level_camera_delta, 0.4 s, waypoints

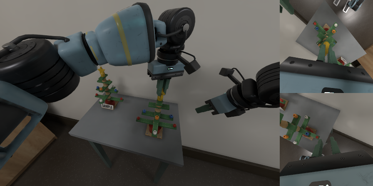R 253 283 256, -20 87 46, 92 0 39, 26. L 84 222 288, -1 100 0, -96 -1 -29, 9. Base. Head 0 38. Camera 1298, 0 62 79, 100 0 0

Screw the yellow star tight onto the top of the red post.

R501500500500500500500 L502499500499468500548 B500500500
